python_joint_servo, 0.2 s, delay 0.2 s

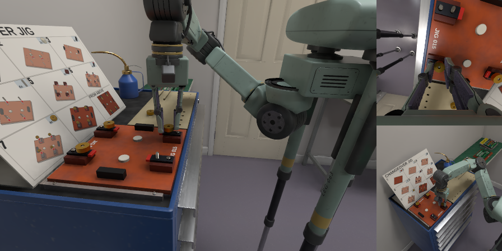R joints 41 117 -60 115 -52 102 -18, 539 161 65, 0 0 -100, 98 22 0, 23. Torso joints 574. Base. Camera 448 582 260, 9 -90 -43, -99 -11 3
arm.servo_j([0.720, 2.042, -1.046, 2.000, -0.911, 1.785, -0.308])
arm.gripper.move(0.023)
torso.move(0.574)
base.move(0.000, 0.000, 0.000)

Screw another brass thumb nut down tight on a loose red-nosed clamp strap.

arm.servo_j([0.731, 2.063, -1.057, 1.995, -0.898, 1.772, 0.670])
arm.gripper.move(0.014)
